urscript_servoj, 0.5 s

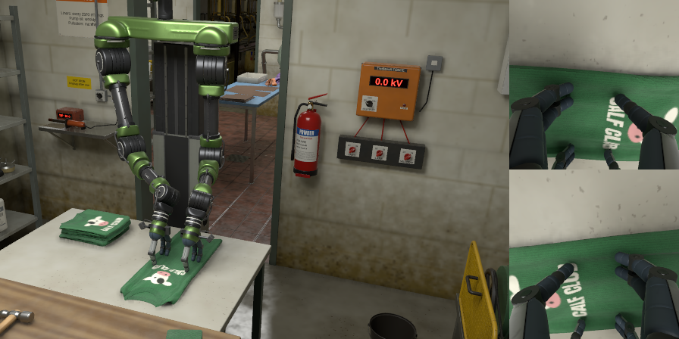R joints -52 19 61 -37 -59 -113, 457 161 829, 0 0 -100, -100 3 0, 59, tips 0 -39 145, 12 38 147, -12 38 147. L joints 14 -9 95 14 -48 157, 460 293 829, 0 0 -100, 100 -5 0, 60, tips 0 39 145, 12 -38 147, -12 -38 147. Torso joints 749. Base. Camera 1927 909 1768, -91 -24 -33, -27 96 4
servoj([-0.8993, 0.3354, 1.0622, -0.6435, -1.0361, -1.9780]) # right
rq_move(135) # right
set_thumb([0.000, -0.039, 0.145]) # right
set_index([0.012, 0.038, 0.147]) # right
set_middle([-0.012, 0.038, 0.147]) # right
servoj([0.2398, -0.1583, 1.6609, 0.2499, -0.8386, 2.7487]) # left
rq_move(135) # left
set_thumb([0.000, 0.039, 0.145]) # left
set_index([0.012, -0.038, 0.147]) # left
set_middle([-0.012, -0.038, 0.147]) # left
set_torso([0.749])
set_base([0.000, 0.000, 0.0000])

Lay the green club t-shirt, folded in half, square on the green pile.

servoj([-0.8982, 0.3299, 1.0681, -0.6432, -1.0357, -1.9793]) # right
rq_move(134) # right
servoj([0.2374, -0.1595, 1.6625, 0.2480, -0.8385, 2.7516]) # left
rq_move(133) # left
set_base([0.000, 0.000, -0.0004])
